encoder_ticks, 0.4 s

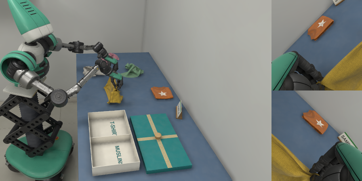R joints 68 19 -46 89 38 -82 24, 620 -27 140, 4 1 -100, 93 38 4, 0, tips 13 38 124, 21 51 126, 1 50 125, -13 47 122, -27 49 109. L joints 67 46 -50 111 42 -89 52, 569 179 140, 3 1 -100, -100 -7 -3, 0, tips 15 -38 125, 22 -52 126, 4 -52 126, -13 -47 122, -28 -49 109. Torso joints 208. Base. Camera 738 -1452 990, 1 85 -52, 100 3 7
2823,2261,1527,3066,2479,1112,2326,0,13,38,124,21,51,126,1,50,125,-13,47,122,-27,49,109,2815,2576,1476,3310,2521,1039,2641,0,15,-38,125,22,-52,126,4,-52,126,-13,-47,122,-28,-49,109,208,0,0,2048

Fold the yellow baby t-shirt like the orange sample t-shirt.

2886,2216,1533,2969,2474,1138,2294,0,21,79,101,19,26,113,5,40,120,-13,48,122,-27,49,109,2873,2549,1474,3231,2525,1059,2594,0,22,-82,100,19,-28,114,5,-40,119,-13,-48,122,-28,-49,109,208,0,0,2048
